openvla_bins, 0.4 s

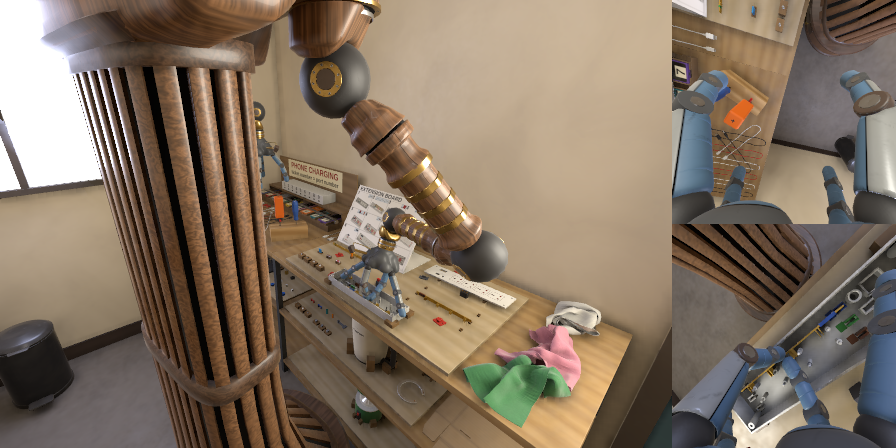R 116 253 1078, -29 95 13, 72 12 69, 1, tips 0 -11 178, 142 0 161, 0 10 177, -141 0 162. L -332 -198 1377, 0 93 38, 16 37 -91, 195, tips 0 110 179, 110 0 179, 0 -110 179, -110 0 179. Camera 677, 0 -93 -37

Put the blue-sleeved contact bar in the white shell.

129 126 127 131 130 123 5 128 131 127 124 128 131 128 124 126 131 128 131 128 128 128 128 128 128 255 128 128 128 128 128 128 128 128 128 128 128 128
